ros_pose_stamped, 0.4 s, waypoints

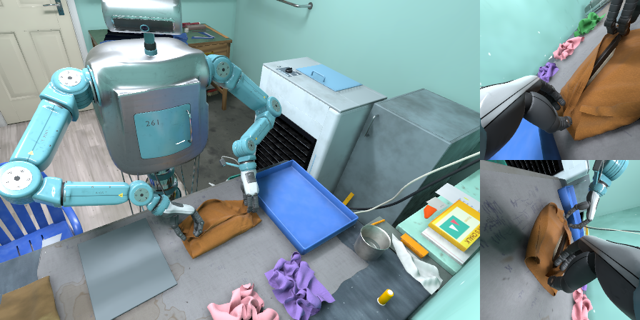R 440 -50 37, 49 3 -87, 6 100 7, 25, tips 15 27 124, 21 67 125, 4 67 125. L 424 195 29, 16 -4 -99, -96 21 -17, 25, tips 15 -27 124, 21 -67 125, 4 -67 125. Base. Camera 945 -253 814, -62 46 -64, 53 84 9
right_pose: {position: {x: 0.4395, y: -0.0496, z: 0.0368}, orientation: {x: 0.036, y: 0.966, z: 0.026, w: 0.253}}
right_gripper: {position: 0.0251}
right_thumb: {thumb_x: 0.0154, thumb_y: 0.0268, thumb_z: 0.1242}
right_index: {index_x: 0.0212, index_y: 0.0667, index_z: 0.1250}
right_middle: {middle_x: 0.0038, middle_y: 0.0670, middle_z: 0.1249}
left_pose: {position: {x: 0.4241, y: 0.1954, z: 0.0291}, orientation: {x: -0.623, y: 0.777, z: -0.065, w: 0.053}}
left_gripper: {position: 0.0255}
left_thumb: {thumb_x: 0.0150, thumb_y: -0.0268, thumb_z: 0.1241}
left_index: {index_x: 0.0207, index_y: -0.0671, index_z: 0.1249}
left_middle: {middle_x: 0.0041, middle_y: -0.0674, middle_z: 0.1249}
base: {forward: 0.0000, left: 0.0000, turn_left: 0.000}

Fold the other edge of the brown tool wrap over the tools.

right_pose: {position: {x: 0.4182, y: -0.0491, z: 0.0590}, orientation: {x: 0.142, y: 0.976, z: 0.007, w: 0.167}}
right_gripper: {position: 0.0305}
right_thumb: {thumb_x: 0.0154, thumb_y: 0.0239, thumb_z: 0.1243}
right_index: {index_x: 0.0212, index_y: 0.0693, index_z: 0.1250}
right_middle: {middle_x: 0.0038, middle_y: 0.0697, middle_z: 0.1249}
left_pose: {position: {x: 0.4085, y: 0.1929, z: 0.0550}, orientation: {x: -0.592, y: 0.806, z: -0.025, w: 0.016}}
left_gripper: {position: 0.0296}
left_thumb: {thumb_x: 0.0153, thumb_y: -0.0246, thumb_z: 0.1242}
left_index: {index_x: 0.0207, index_y: -0.0689, index_z: 0.1249}
left_middle: {middle_x: 0.0046, middle_y: -0.0696, middle_z: 0.1249}
base: {forward: -0.0002, left: 0.0000, turn_left: 0.000}
